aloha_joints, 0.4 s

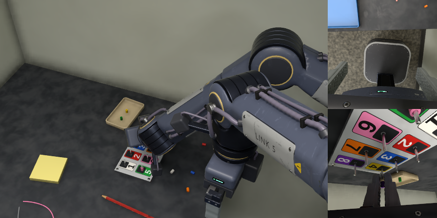R joints -16 75 -9 66 -80 48 -63, 688 -166 37, 50 -50 -70, 71 71 0, 6. L joints -33 17 -1 106 -18 68 40, 370 76 287, 0 0 -100, 0 -100 0, 110. Torso joints 533. Camera 258 502 928, 34 -62 -71, -88 -47 -1
[-0.571, 0.301, -0.025, 1.854, -0.313, 1.192, 0.693, 1.00, -0.276, 1.310, -0.152, 1.154, -1.396, 0.834, -1.099, 0.06, 0.533]

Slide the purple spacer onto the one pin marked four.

[-0.571, 0.301, -0.025, 1.853, -0.313, 1.192, 0.693, 1.00, -0.273, 1.322, -0.155, 1.145, -1.399, 0.830, -1.095, 0.05, 0.533]
